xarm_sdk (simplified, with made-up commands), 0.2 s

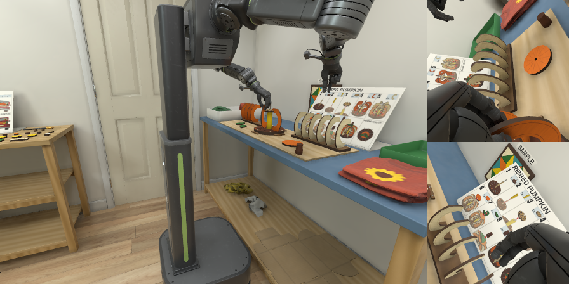R 487 -213 1062, 0 0 -100, 86 52 0, 44, tips 13 11 104, 20 68 105, 5 68 106, -9 34 55, -18 33 50. L 409 96 963, 23 8 -97, -49 87 -4, 0, tips 13 -32 104, 20 -45 105, 5 -44 105, -8 -35 47, -18 -35 43. Base. Camera -237 -845 1088, 33 90 -28, 94 -35 -1
right.set_servo_cartesian([487.1, -212.7, 1062.1, -179.9, 0.0, 121.2])
right.set_gripper_position(467)
right.move_thumb(12.6, 11.0, 104.4)
right.move_index(20.1, 67.7, 105.3)
right.move_middle(4.9, 68.0, 105.5)
right.move_ring(-8.6, 33.6, 55.4)
right.move_little(-18.3, 32.5, 50.5)
left.set_servo_cartesian([408.9, 96.1, 962.6, -177.6, 14.0, -150.2])
left.set_gripper_position(0)
left.move_thumb(12.8, -32.1, 103.6)
left.move_index(19.7, -44.5, 104.8)
left.move_middle(5.4, -44.3, 104.6)
left.move_ring(-8.4, -34.9, 47.5)
left.move_little(-18.2, -34.8, 43.0)
base.move(0.0, 0.0, 0.0)

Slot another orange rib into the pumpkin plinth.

right.set_servo_cartesian([487.1, -212.5, 1062.1, -179.9, 0.0, 121.2])
right.set_gripper_position(468)
right.move_thumb(12.5, 11.1, 104.4)
right.move_index(20.0, 67.7, 105.0)
right.move_middle(4.9, 67.9, 105.5)
right.move_ring(-8.7, 34.4, 54.7)
right.move_little(-18.1, 32.5, 50.5)
left.set_servo_cartesian([415.5, 100.4, 952.0, -177.7, 14.2, -150.3])
left.move_thumb(17.8, -65.6, 83.1)
left.move_index(16.0, -28.0, 95.9)
left.move_middle(3.5, -27.7, 94.3)
left.move_ring(-8.8, -34.3, 47.9)
left.move_little(-17.9, -34.8, 42.9)
base.move(0.0, 0.1, 0.0)
